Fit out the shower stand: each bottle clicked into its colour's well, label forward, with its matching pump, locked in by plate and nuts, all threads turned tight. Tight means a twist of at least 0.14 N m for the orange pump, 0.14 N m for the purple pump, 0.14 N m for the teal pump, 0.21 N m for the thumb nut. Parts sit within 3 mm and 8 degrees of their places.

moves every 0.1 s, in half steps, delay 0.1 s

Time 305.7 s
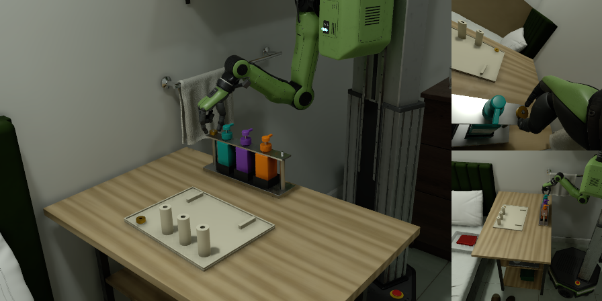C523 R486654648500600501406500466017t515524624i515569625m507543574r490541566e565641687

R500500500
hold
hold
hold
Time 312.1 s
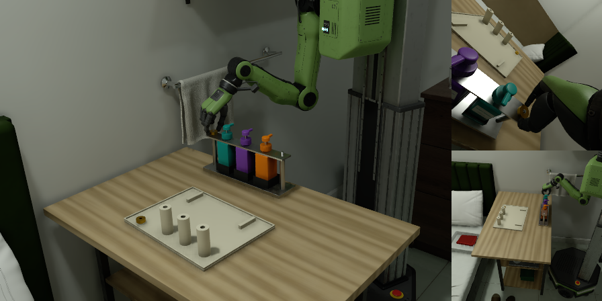C523 R487655647485597517424500436016t515525625i515568626m507543574r490541566e568642684

Rt500508498i501492498m500500499
Rt501516495i502484495m500500497r500500497
Rt502521493i504480493
Rm500500497r500500497
Rt502522493i504479492m500500497r500500497
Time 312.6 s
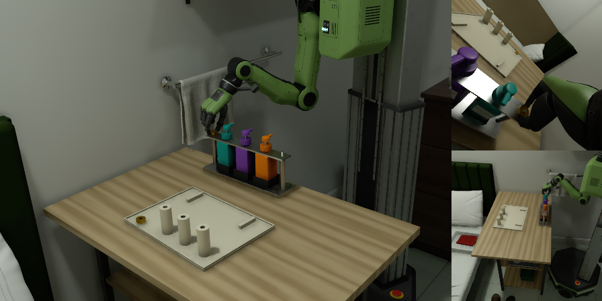C523 R487655648485597517423500436010t515529624i516565625m507543571r490541563e568642685

Rt502523492i503477491m500500497
R501498497499502498500t502524492i502476491m500500497r500500497
R502498499491516493500m500500497r500501497
R500498500484530487500m500500497
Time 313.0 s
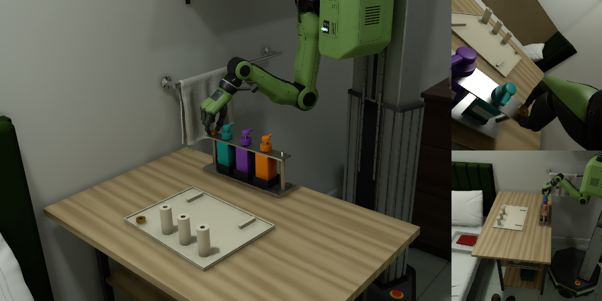C523 R487655648486598517422500437010t515529624i515564625m507543567r490541560e568642685

R497498503480536487500t503523492i504479492m500500497r500501497
R497498503478538487500t504521493i504480493
R498498505477540490500t504517495i502485495m500501498r500501498
R498498505479536491500t506517495i501484495
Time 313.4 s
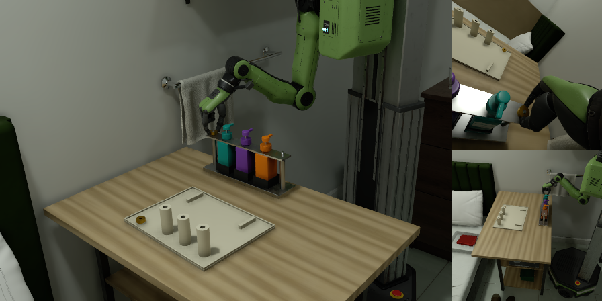C523 R487655647498600504409500459010t512529624i517564625m507543564r490542556e566641686

R499498503487524494500t507518495i501483495m500501499
Rt508518495i502484495
R501498502t509517495i502485495
Rt509515496i502487496
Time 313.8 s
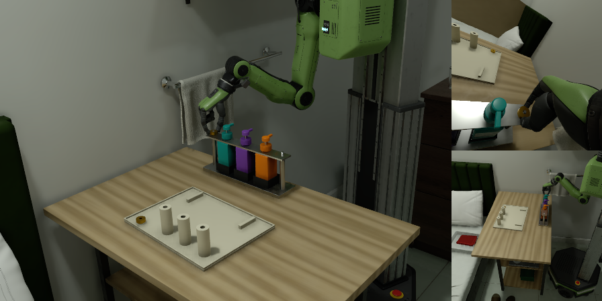C523 R487655648502600496404500472010t511529624i515564625m507545563r490543556e566641688

Rt509514496i501488496
Rt509513497i501489497
hold
Rt509514496
hold
R499498503
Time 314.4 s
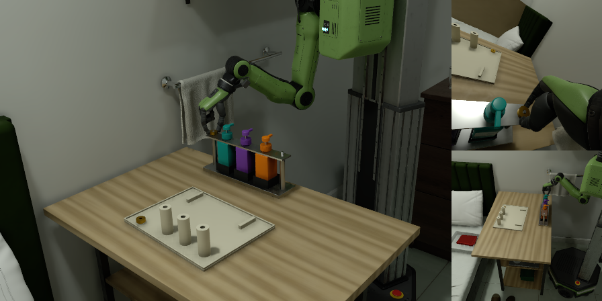C523 R487655648501600496404500472011t513529624i515564625m507545563r490543556e566641688

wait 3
Rt503507499i500494499
R501498502t499500500i500499500
Rt500499500i500501500
Rt500498500i500503500
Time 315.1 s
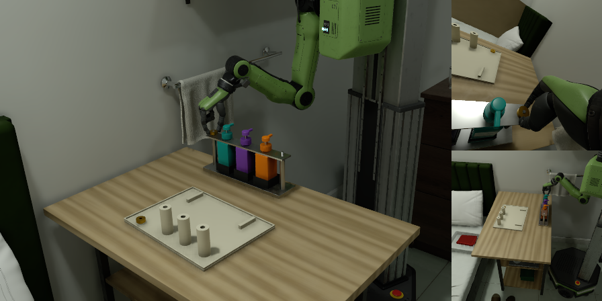C523 R487655648501600496404500472012t514528625i515566626m507545563r490543556e566641688

Rt501496500i500504500
hold
Rm500499503r500499502
Rm500499506r500499505
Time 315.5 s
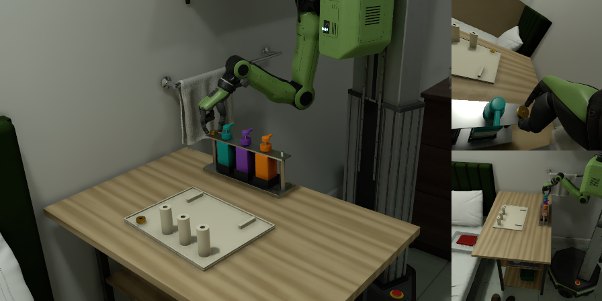C523 R487655648501600496404500472018t514524625i515570626m507545563r490543556e566641688

Rr500499506
Rm499500506r500499506
Rm499500503r500499505
Rr500499504
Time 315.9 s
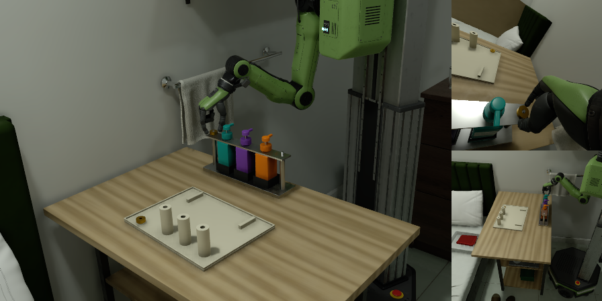C523 R487655648501600496404500472018t514524625i515570626m506543570r490541563e566641688

R499500498505492502500t501500500m500500502
R501500497513476506500
R502500495521466509500m500500502
R502500495522462511500m500500502
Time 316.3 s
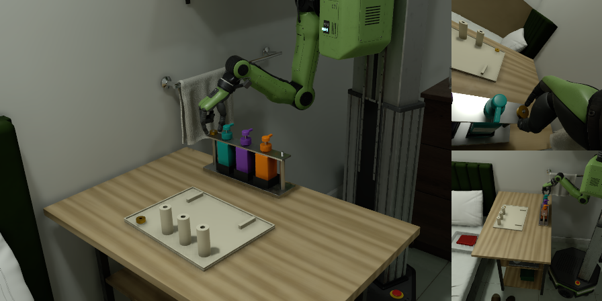C523 R487655648499600502407500462018t515524625i515570626m506543572r490540566e566641687

R503500497522460513500
R505500496523460514500
R505500496517470510500
R504500499509486505500
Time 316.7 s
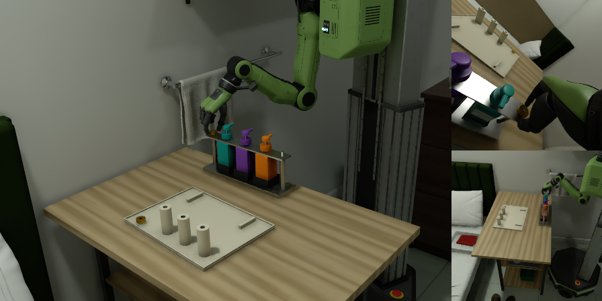C523 R487655648487598516421500438018t515524625i515570626m506543574r490540566e567641685

R500500500
hold
hold
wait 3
R499502498
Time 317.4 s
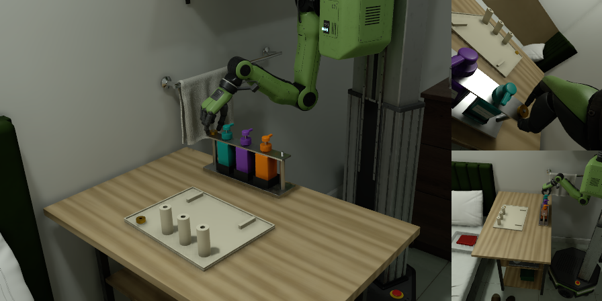C523 R487655648486597518423500436018t515524625i515570626m506543574r490540566e568642685

hold
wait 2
Rt500506500i500493500
hold
hold
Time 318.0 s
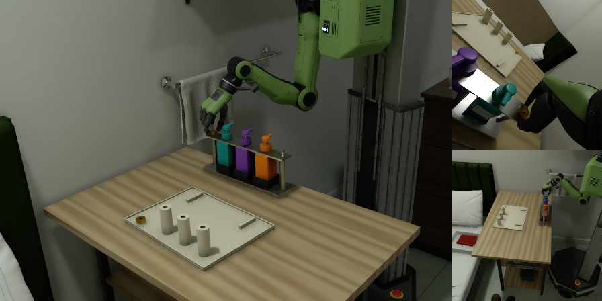C523 R487655648486597518423500436016t515525625i515569626m506543574r490540566e568642684

Rt500504499i500494498
Rt501510497i502488496m500500498r500500498
Rt501512496i502486495m500500497r500500497
Rt501513496i502485495m500500497
R502498499t502519494i503481493m500500497r500500497
Rt502522493i504478492m500500497r500500497
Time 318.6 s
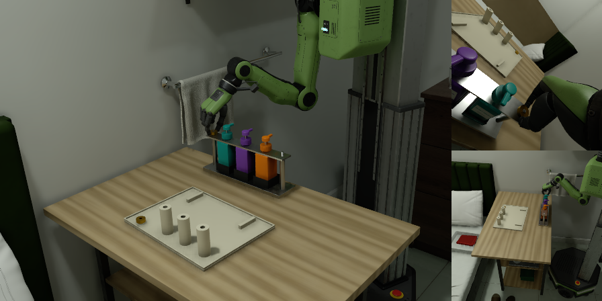C523 R487655648486597518423500436011t515528624i515564625m506543571r490540563e568642685

Rt502523492i504477491m500500497
Rm500500497r500500497
R502498499495508498500t503522492m500500497
R500498500486524491500m500500497r500501497
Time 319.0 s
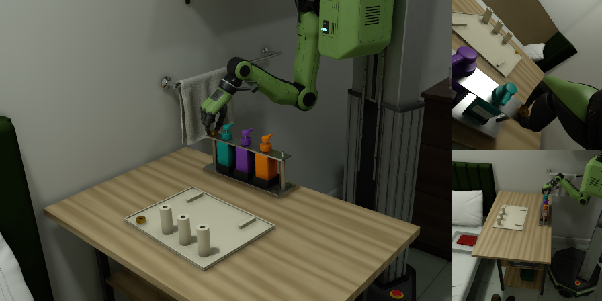C523 R487655648486597517423500436009t514529624i515564625m506543567r490540559e568642685

R498496501480536487500
R498496501477540486500t505521493i504478492m500501498
R499498503476542488500m500501498r500501499
R498498505475542491500t507521494i504480493
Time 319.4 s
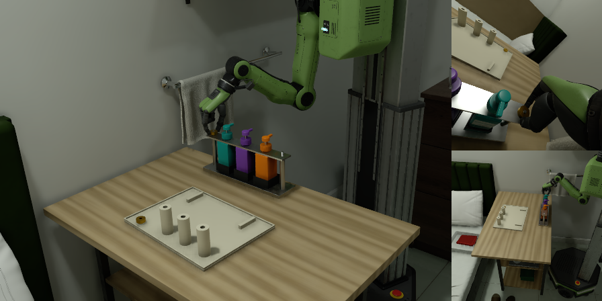C523 R487655647497600505410500457010t512529624i516564625m506544564r490541557e566641686

R499498507475542491500
R500498506474542493500t509520494i502481493m500501499r499501499
R500498504479532496500
R500498504488518498500
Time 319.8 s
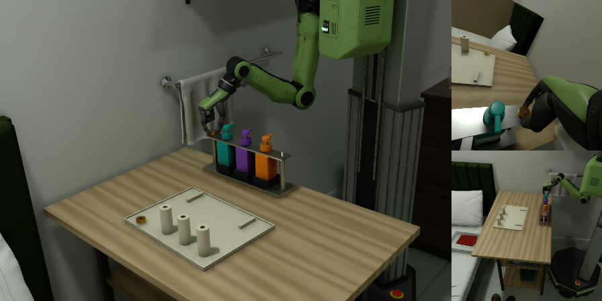C523 R487655648502599487401500485010t510530623i518564625m506545563r490543556e567641689

Rt512520494
hold
hold
hold
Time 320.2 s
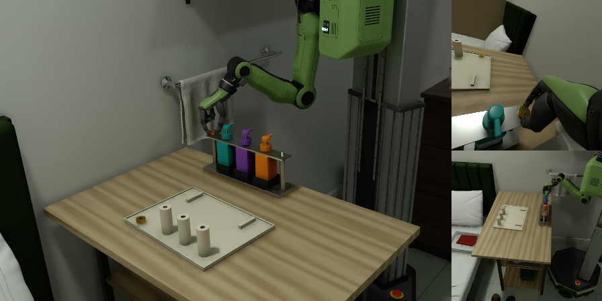C523 R487655648502599484401500489010t511529624i517564625m506545562r489543556e567641690

Rt513520493i501481493
hold
hold
Rt506510497i501490497
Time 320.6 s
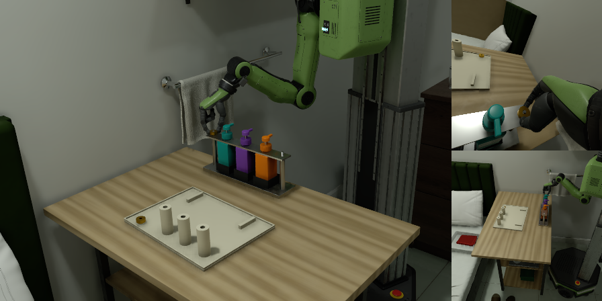C523 R487655648502599484401500489011t513529624i516564625m506545562r489543556e567641690

Rt498500500i501500500
Rt498499500i501502500
Rt499498500i500503500
R501498502t500497500i500503500
hold
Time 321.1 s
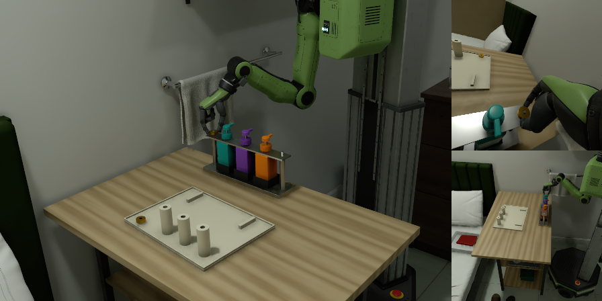C523 R487655648502599484401500489014t511527624i517566625m506545562r489543556e567641690

Rt501498500m500499503r500499502
Rt503499500i499501500m500499506r501498506
Rm500500507r501498508
Ri498501500m500500506r501498506
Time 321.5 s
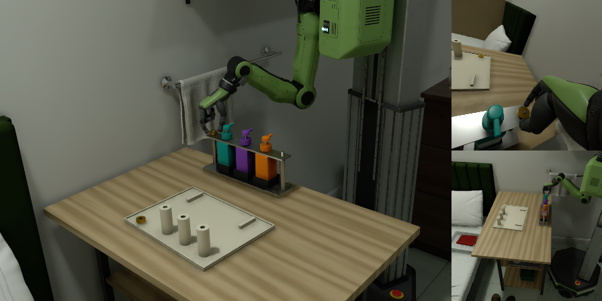C523 R487655648502599484401500489017t512524624i517568625m506544565r490542558e567641690

R499500498507488501500m500500505r500499504
R500500496521468504500t501500500i499501500m500500502r500500503
R501500493532450509500m500500502
R501500493535444512500m500500502
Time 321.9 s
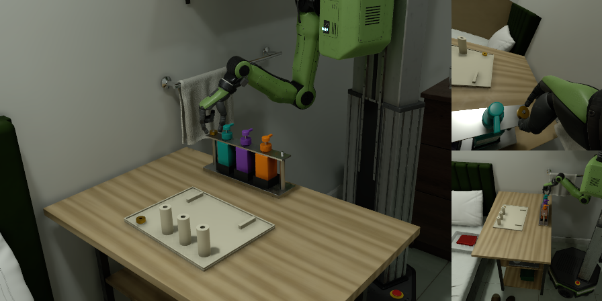C523 R487655648501600491402499480018t514524624i515570625m507544572r490540565e566641689

R503500492534444514500
R506500493531446518500
R505500496524458516500
R504500499512478508500
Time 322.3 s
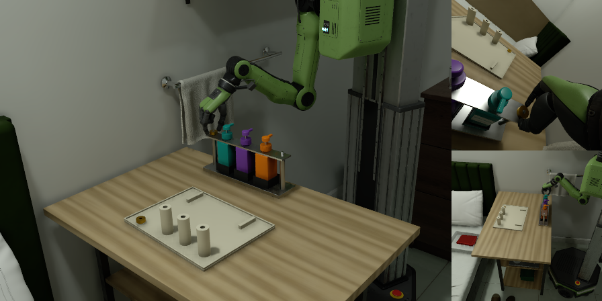C523 R487655648490599513418499443018t515524624i515570625m507544574r490540566e567641685

hold
hold
hold
R500500500500500500500
Rt500504501i500495500
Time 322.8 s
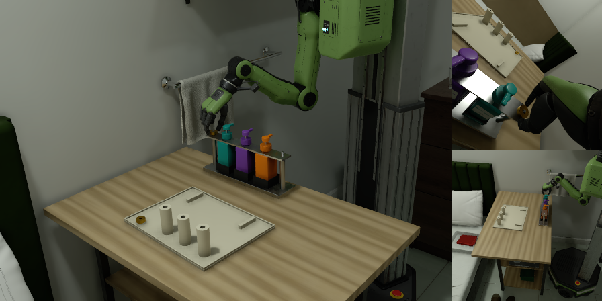C523 R487655648485597517424500436018t515524624i515570625m507544574r490540566e568642684

hold
Rt500504500i500495500
Ri500497499
Rt501509497i501490497m500499499r500500498
Rt501510497i502489497m500500497r500500497
hold
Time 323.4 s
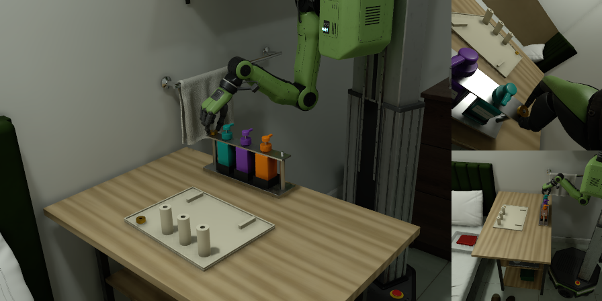C523 R487655648485597518424500435012t515528624i515566625m507544574r490540566e568642685

Rt501510497i502489497m500500497r500500497
Ri501488497m500500497r500500497
Rt501512497i501487496m500500497
Rt502514496i503484495m500500497r500500497
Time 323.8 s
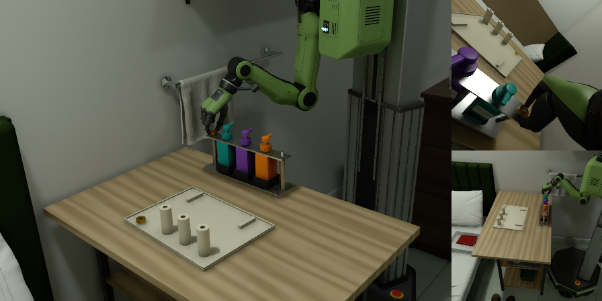C523 R487655648485597518424500436011t515529624i515566625m507544569r490540561e568642685

R500498500494508496500t502515496i503484495m500500497
R498500501487524490500t502516496i503483495m500500497r500501497
R498500501480536487500t503519495i503480494m500500497
R498500501477542486500t504521493i503479492m500500497r500501498
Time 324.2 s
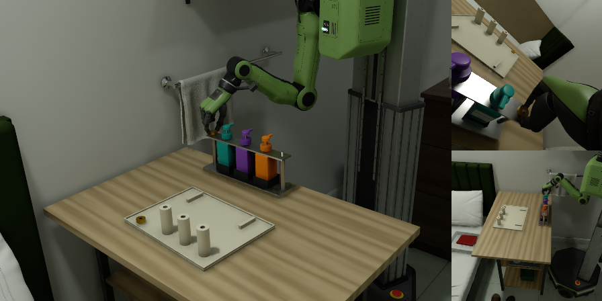C523 R487655648491599513417500444010t513529624i516565625m507544565r490541558e567641685

R499500503475542486500t506523492i503478492m500501498r500501499
R498500505474542489500t508523492i503479492
R500500504475542491500t510523492r499501499
R500500506474542493500
